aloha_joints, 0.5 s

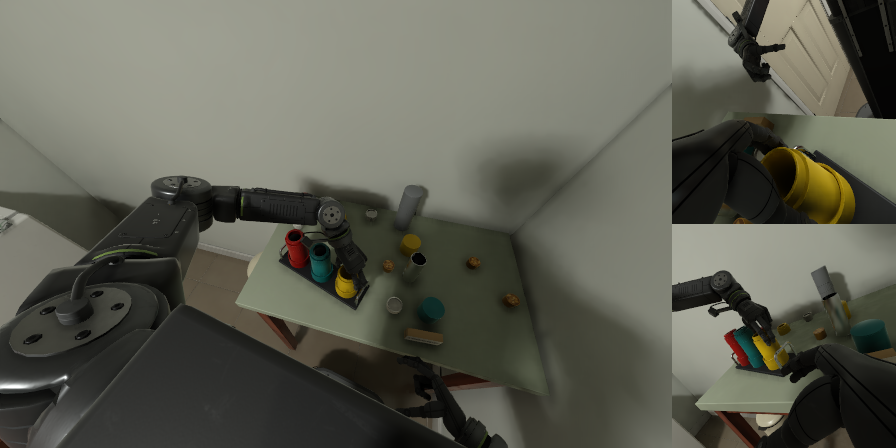R joints -50 13 5 124 93 -56 -20, 198 -85 103, -17 92 -34, 98 18 0, 76, tips 13 -5 105, 20 83 105, 5 84 105, -9 34 55, -18 33 50. L joints 63 46 -92 102 103 -58 -73, 389 106 95, 1 1 -100, 45 89 1, 69, tips 13 2 105, 20 -80 106, 5 -80 106, -8 -36 49, -18 -35 44. Torso joints 872. Base. Head 23 52. Camera 121 30 676, 57 24 -78, 39 -92 0
[1.100, 0.800, -1.600, 1.776, 1.795, -1.005, -1.271, 0.86, 0.013, 0.002, 0.105, 0.020, -0.080, 0.106, 0.005, -0.080, 0.106, -0.008, -0.036, 0.049, -0.018, -0.035, 0.044, -0.872, 0.219, 0.083, 2.169, 1.626, -0.978, -0.358, 0.95, 0.013, -0.005, 0.105, 0.020, 0.083, 0.105, 0.005, 0.084, 0.105, -0.009, 0.034, 0.055, -0.018, 0.033, 0.050, 0.872, 0.000, 0.000, 0.000, 0.400, 0.900]

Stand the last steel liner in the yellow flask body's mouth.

[1.144, 0.810, -1.579, 1.820, 1.806, -1.030, -1.203, 0.89, 0.012, 0.003, 0.105, 0.020, -0.082, 0.105, 0.005, -0.082, 0.106, -0.008, -0.034, 0.054, -0.017, -0.033, 0.049, -0.872, 0.219, 0.084, 2.169, 1.626, -0.978, -0.358, 0.95, 0.013, -0.005, 0.104, 0.020, 0.083, 0.105, 0.005, 0.084, 0.105, -0.009, 0.034, 0.055, -0.018, 0.033, 0.049, 0.872, 0.000, 0.000, 0.000, 0.400, 0.900]
